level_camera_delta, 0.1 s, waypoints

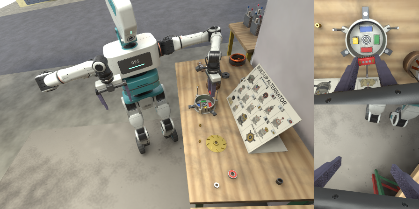R -324 634 669, 0 100 0, 95 0 30, 128. L 223 766 804, 0 100 0, -10 0 99, 41. Base. Camera 887, -12 71 70, 99 16 0

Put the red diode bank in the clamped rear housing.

R500500500 L500521501500507500490 B500500500
